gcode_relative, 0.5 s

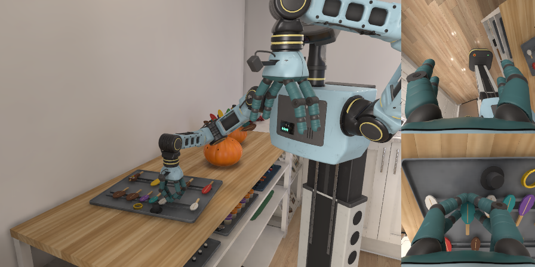R 431 -322 49, 0 0 -100, 62 -79 0, 0, tips 19 -5 129, 19 5 130, -19 18 130, -19 -20 130. L 449 239 457, 0 0 -100, 0 -100 0, 112, tips 19 66 131, 19 -66 131, -19 -66 131, -19 66 131. Base. Camera 907 668 587, -51 -82 -25, -85 53 -1

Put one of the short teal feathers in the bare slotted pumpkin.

T1 G91 G1 X-13.9 Y-15.8 Z10.0 A2.8 B0.3 C-5.3 S0.0
T1 M100 (thumb) 0.8 2.2 -1.3
T1 M100 (index) 0.0 -3.1 -2.1
T1 M100 (middle) 0.0 -2.5 -2.0
T1 M100 (ring) 0.0 2.6 -2.0
